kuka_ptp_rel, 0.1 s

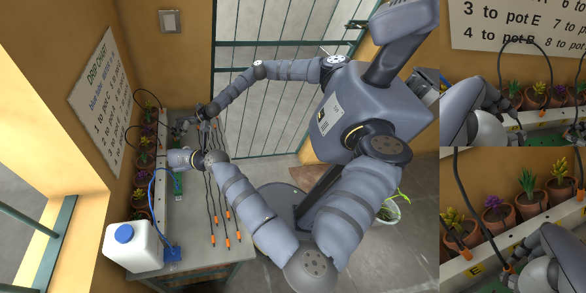R joints 70 28 -97 77 16 -29 138, 706 -40 59, 31 71 -63, 91 -41 -2, 0, tips 17 37 124, 17 59 125, 7 45 62, -10 44 55, -22 42 50. L joints 77 56 -86 108 41 -37 112, 627 147 196, 27 -71 -65, -93 -36 0, 9, tips 15 -30 125, 15 -65 126, 6 -44 75, -10 -40 66, -21 -39 60. Torso joints 661. Base. Camera 445 585 751, 5 -66 -75, -99 -14 6

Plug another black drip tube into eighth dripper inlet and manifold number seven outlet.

R: GRIP(0.4)
L: GRIP(9.7)
